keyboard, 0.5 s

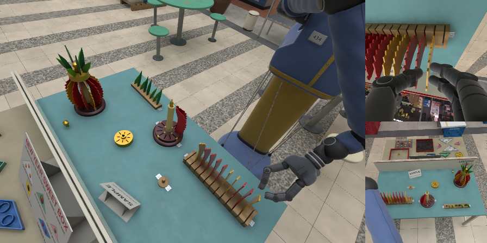R 399 624 236, -65 70 -31, 55 14 -82, 12, tips 0 -18 177, 15 17 178, -15 16 179. Base. Camera 813, 10 76 65, 99 -13 0

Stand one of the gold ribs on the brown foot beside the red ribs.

> a1 f2
